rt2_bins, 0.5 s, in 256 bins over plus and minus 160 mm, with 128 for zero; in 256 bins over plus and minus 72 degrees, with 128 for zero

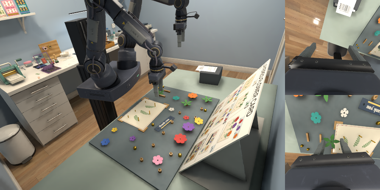R 416 -201 76, 0 0 -100, -9 -100 0, 50. L 469 162 228, 0 0 -100, 0 -100 0, 110. Base. Camera 653 -888 522, -37 76 -53, 92 36 -13

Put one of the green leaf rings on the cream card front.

0 120 92 116 129 128 111 145 128 128 128 128 128 128 0 128 128 128
